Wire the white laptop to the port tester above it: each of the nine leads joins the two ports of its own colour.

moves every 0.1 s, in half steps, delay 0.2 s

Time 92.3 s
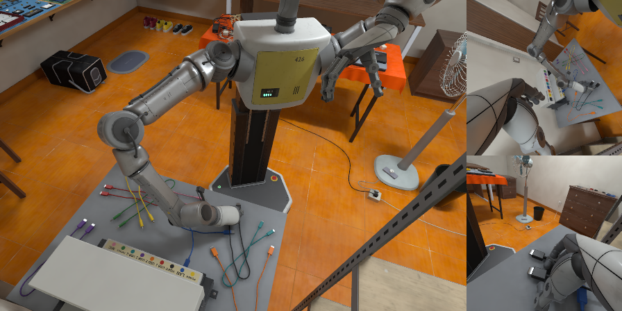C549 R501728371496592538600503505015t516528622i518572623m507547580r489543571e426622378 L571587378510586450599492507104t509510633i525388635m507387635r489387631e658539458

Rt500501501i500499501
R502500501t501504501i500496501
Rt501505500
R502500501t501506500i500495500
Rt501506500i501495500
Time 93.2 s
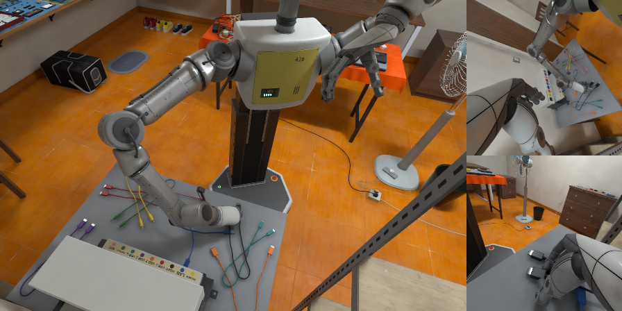C549 R502728371496592538600503505006t517535623i519567624m507547580r489543571e426622378 L571587378510586450599492507104t509510633i525388635m507387635r489387631e658539458

R501466503500498500500t501512496i502488494r500500497
R497462497500488500500t500508498i501492497m500500497r500500497
R489462491500474500500t500508498m500500497r500500497
R482472481502452501500t501509497i502491496m500500497r500500497
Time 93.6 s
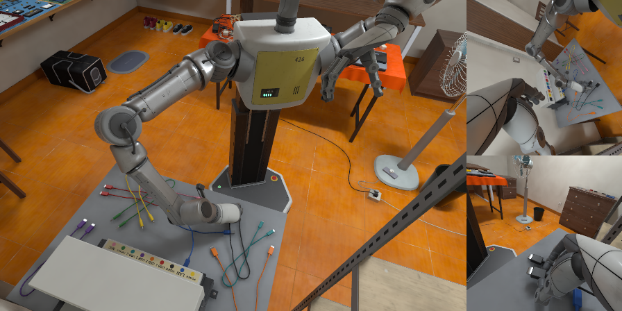C549 R501723371495593538600503506004t517535622i518566623m507547576r489543568e425619378 L571587378510586450599492507104t509510633i525388635m507387635r489387631e658539458

R475484473501436503500t501510497m500500497r500501497
R473492468501426503500t501512496i502488495m500500497r500501497e572498447
R470492469501424503500t501514495i502487493m500500497r500501497e573496452
R471492471501424503500t501516494i502485492m500501497r500501498e573494456
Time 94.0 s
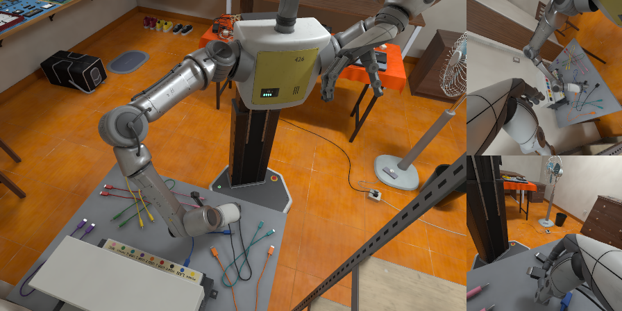C549 R496718366482593534592503540005t517535622i519566623m507547572r489544564e431615373 L571587378510586450599492507104t509510633i525388635m507387635r489387631e658539458

R469492472501426503500t501518493i503483491
R469492472501424503500t502520492i504481490m500501499r500502499
R469494472499424502500t502520493m500501499
R469492472498424504500t502520493
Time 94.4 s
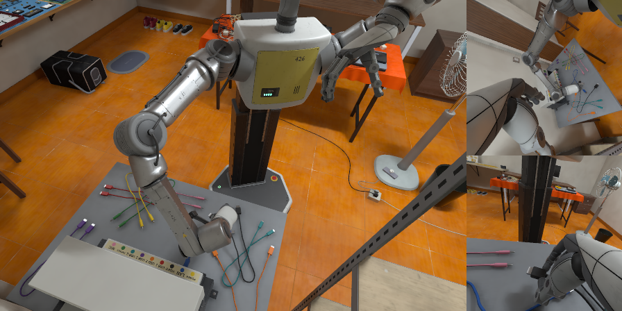C549 R489717359467592520559503581005t517536622i518566623m507548568r489545561e444614365 L571587378510586450599492507104t509510633i525388635m507387635r489387631e658538458

R466492473498424504500t502519493
R466492473498424504500t502519492
R466492473499424502500t502519492
R464494473499424502500t502519492
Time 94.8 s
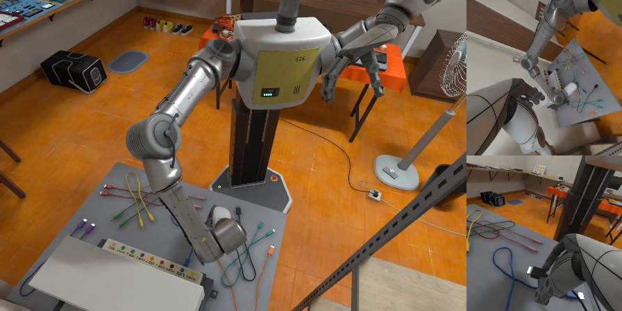C549 R482716352461592500509504599005t517536622i519566623m507548568r489547560e454611361 L571587378510586450599492507104t509510633i525388635m507387635r489387631e658539458

R462494472499424502500t502519493e511486496
R462492472499424502500t502519493 Le500504496
R462492474499426502500t502519493
R462494474499426502500t502519492e489478506
